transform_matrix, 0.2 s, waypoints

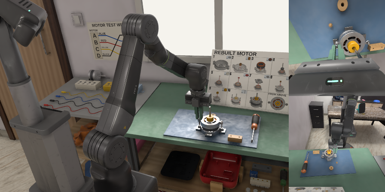R 552 -163 78, 1 0 -100, 1 -100 0, 7. Base. Camera -550 -576 813, 75 48 -45, 48 -87 -13
matrix: 1.000 0.014 0.008 0.552 0.014 -1.000 -0.002 -0.163 0.008 0.002 -1.000 0.078; gripper: 0.007
base: 0.000 0.000 0.000

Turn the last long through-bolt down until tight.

matrix: 1.000 0.018 0.001 0.550 0.018 -1.000 0.001 -0.163 0.001 -0.001 -1.000 0.078; gripper: 0.022
